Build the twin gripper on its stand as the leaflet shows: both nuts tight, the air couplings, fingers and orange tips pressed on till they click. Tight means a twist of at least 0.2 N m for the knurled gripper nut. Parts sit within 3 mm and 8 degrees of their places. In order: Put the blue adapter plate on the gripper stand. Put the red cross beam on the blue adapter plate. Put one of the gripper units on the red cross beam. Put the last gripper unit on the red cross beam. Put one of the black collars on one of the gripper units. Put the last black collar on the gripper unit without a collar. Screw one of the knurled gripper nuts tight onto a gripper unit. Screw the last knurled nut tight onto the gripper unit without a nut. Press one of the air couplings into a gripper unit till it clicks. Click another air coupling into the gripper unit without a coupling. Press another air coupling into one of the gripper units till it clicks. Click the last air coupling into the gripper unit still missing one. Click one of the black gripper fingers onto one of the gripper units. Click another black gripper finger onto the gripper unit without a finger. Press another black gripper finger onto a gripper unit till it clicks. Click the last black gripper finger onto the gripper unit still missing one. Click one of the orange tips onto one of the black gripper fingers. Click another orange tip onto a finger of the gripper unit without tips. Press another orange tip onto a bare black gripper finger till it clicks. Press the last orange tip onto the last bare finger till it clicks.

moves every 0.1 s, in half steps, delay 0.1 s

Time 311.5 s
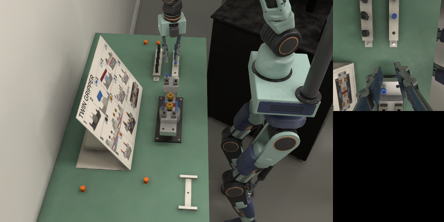C547 R511748563500600499598500519029e565621528

R520550592
R520556583
R514554561
R508550536
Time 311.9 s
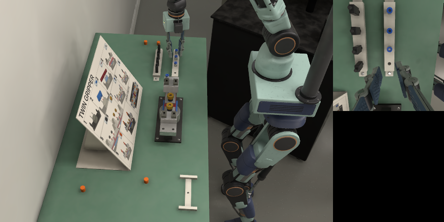C547 R516760582501600499598499519029e554627537

R504534515
R501514503
R500502500
hold
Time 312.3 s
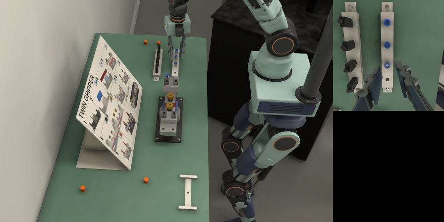C547 R516766585501600500598500519029e551630539

R500500500
R498512499
R496534498
R496546500
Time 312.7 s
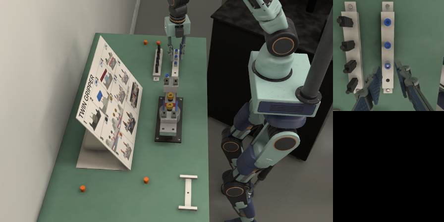C547 R516769585500600500598500519029e549631540

R497544501
R500528500499500502500
hold
R501502498
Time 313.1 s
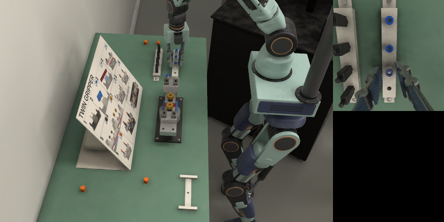C547 R516776585500600500598500519029e545635543

hold
R500500500500500500477
hold
hold
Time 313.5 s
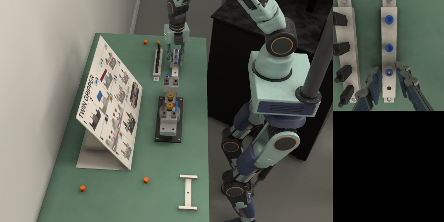C547 R516776585500600500598500519024e545635543

hold
hold
hold
hold
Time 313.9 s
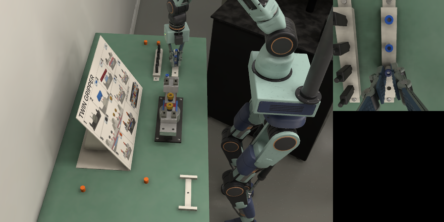C547 R516776585500600500598500519012e545635543

hold
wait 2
R500482500
R500460496
R500438480
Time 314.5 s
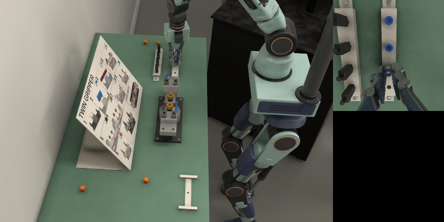C547 R516771585500600500598501519012e548632541

R498428464
R495430443
R492436424
R491442413
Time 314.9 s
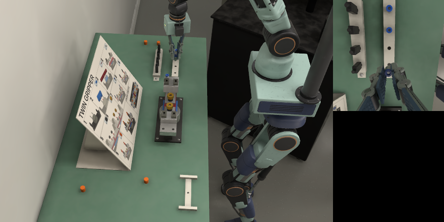C547 R515756573499600500598501519012e560623531

R493448409
R491454408
R490456406
R491460404
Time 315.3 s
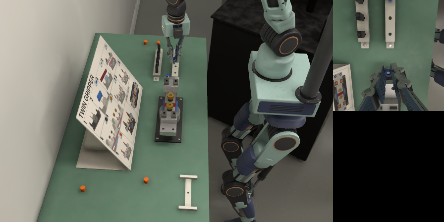C547 R513745552500600500598500519012e573618524

R489462403
R489466403
R487468402
R488472400
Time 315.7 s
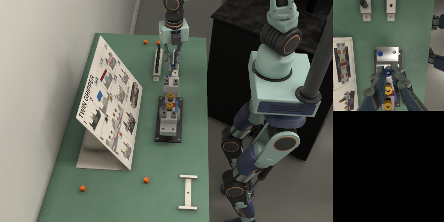C547 R510737531500600500598500519012e581616521

R487476398e511500476
R486482399e502504470
R486488399497500501500e497506468
R484494399
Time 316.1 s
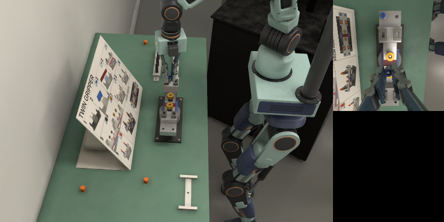C547 R508733508500600500598500519012e582616515

R485504397
R484518399
R483532405
R485546416
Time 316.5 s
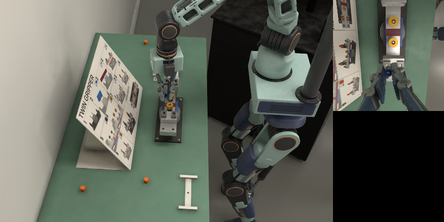C547 R504736486500600500598500519012e577621504

R488558433
R492556459
R496544480
R498524495
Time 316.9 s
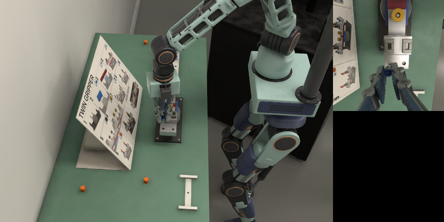C547 R502748476500600499598500519012e571626496

hold
hold
hold
R501508503
